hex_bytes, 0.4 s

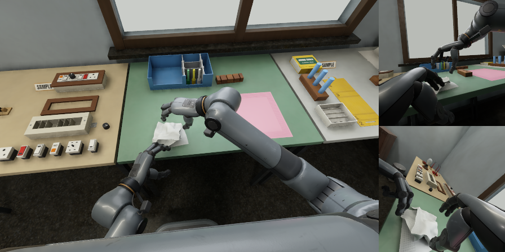R -51 510 369, -28 95 13, -89 -31 34, 63, tips 17 7 123, 27 87 125, 6 87 124, -13 40 67. L -82 564 240, 60 68 41, 10 45 -89, 63, tips 17 -7 124, 27 -86 125, 6 -87 125, -13 -40 67. Base. Camera 1363, 0 83 56, 100 0 0

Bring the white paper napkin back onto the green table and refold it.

8A772C7BB5EA6E8AEA56A800800800800800800800800800800800800804801805800800800572800800800800800800800800800800800800800800800
